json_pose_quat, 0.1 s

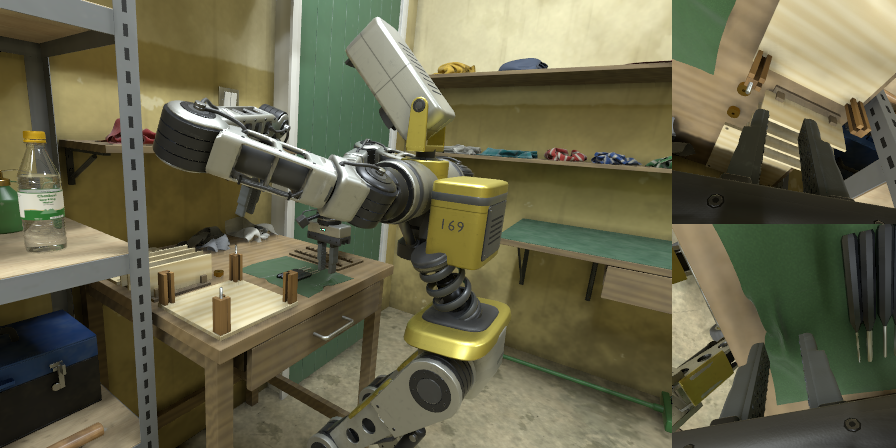R 276 18 848, 0 0 -100, 100 -6 0, 26. L 374 212 1011, 31 6 -95, -26 97 -2, 26. Base. Camera -298 791 1182, 57 -79 -22, -80 -59 6
{"right": {"position": [0.276, 0.018, 0.848], "rotation": [0.002, -0.729, -0.685, 0.000], "gripper": 0.026}, "left": {"position": [0.374, 0.212, 1.011], "rotation": [0.158, -0.129, 0.979, 0.012], "gripper": 0.026}, "base": [0.000, 0.000, 0.000]}

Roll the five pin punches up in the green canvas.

{"right": {"position": [0.275, 0.013, 0.848], "rotation": [0.002, -0.741, -0.671, 0.002]}, "left": {"position": [0.367, 0.206, 1.006], "rotation": [0.144, -0.196, 0.970, 0.002]}}
